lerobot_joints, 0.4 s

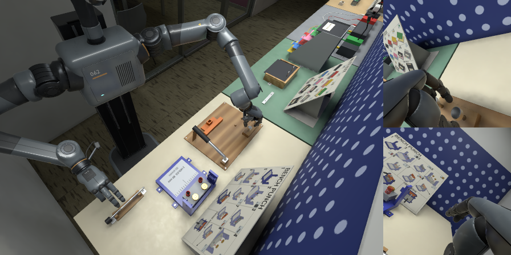R joints -18 88 -23 136 -27 -36 102, 480 -245 139, 49 8 -87, 86 13 50, 96, tips 17 -13 122, 29 106 123, 6 107 125, -13 40 67. L joints 77 86 -98 88 -118 61 -86, 566 476 78, 0 0 -100, -47 -88 0, 19, tips 17 -21 123, 26 -71 125, 6 -44 75, -13 -40 67. Torso joints 673. Base. Camera 822 -183 874, -44 40 -80, 64 77 4
{"right_j1.pos": -17.9, "right_j2.pos": 88.0, "right_j3.pos": -23.2, "right_j4.pos": 136.1, "right_j5.pos": -27.4, "right_j6.pos": -36.0, "right_j7.pos": 102.5, "right_grip.pos": 100, "right_thumb_x.pos": 16.8, "right_thumb_y.pos": -13.0, "right_thumb_z.pos": 121.8, "right_index_x.pos": 29.1, "right_index_y.pos": 106.0, "right_index_z.pos": 123.5, "right_middle_x.pos": 5.6, "right_middle_y.pos": 107.0, "right_middle_z.pos": 124.6, "right_ring_x.pos": -13.1, "right_ring_y.pos": 40.0, "right_ring_z.pos": 66.9, "left_j1.pos": 76.8, "left_j2.pos": 85.9, "left_j3.pos": -97.5, "left_j4.pos": 87.6, "left_j5.pos": -117.8, "left_j6.pos": 61.4, "left_j7.pos": -85.7, "left_grip.pos": 20, "left_thumb_x.pos": 16.8, "left_thumb_y.pos": -21.5, "left_thumb_z.pos": 123.4, "left_index_x.pos": 25.7, "left_index_y.pos": -70.7, "left_index_z.pos": 124.9, "left_middle_x.pos": 5.6, "left_middle_y.pos": -44.0, "left_middle_z.pos": 74.8, "left_ring_x.pos": -13.1, "left_ring_y.pos": -40.1, "left_ring_z.pos": 66.7, "t1.pos": 672.6, "forward.pos": 0.0, "left.pos": 0.0, "turn_left.pos": 0.0}

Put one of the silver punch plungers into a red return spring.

{"right_j1.pos": -18.0, "right_j2.pos": 88.2, "right_j3.pos": -23.0, "right_j4.pos": 136.1, "right_j5.pos": -27.3, "right_j6.pos": -36.0, "right_j7.pos": 102.5, "right_grip.pos": 100, "right_thumb_x.pos": 16.8, "right_thumb_y.pos": -12.7, "right_thumb_z.pos": 121.9, "right_index_x.pos": 29.1, "right_index_y.pos": 105.9, "right_index_z.pos": 123.5, "right_middle_x.pos": 5.6, "right_middle_y.pos": 107.0, "right_middle_z.pos": 124.6, "right_ring_x.pos": -13.0, "right_ring_y.pos": 40.1, "right_ring_z.pos": 67.2, "left_j1.pos": 77.1, "left_j2.pos": 83.8, "left_j3.pos": -100.4, "left_j4.pos": 86.1, "left_j5.pos": -118.4, "left_j6.pos": 59.3, "left_j7.pos": -83.6, "left_grip.pos": 20, "left_thumb_x.pos": 16.9, "left_thumb_y.pos": -21.2, "left_thumb_z.pos": 123.4, "left_index_x.pos": 25.4, "left_index_y.pos": -70.9, "left_index_z.pos": 124.8, "left_middle_x.pos": 5.6, "left_middle_y.pos": -44.0, "left_middle_z.pos": 74.2, "left_ring_x.pos": -13.1, "left_ring_y.pos": -40.1, "left_ring_z.pos": 66.8, "t1.pos": 671.9, "forward.pos": 0.0, "left.pos": 0.0, "turn_left.pos": 0.0}
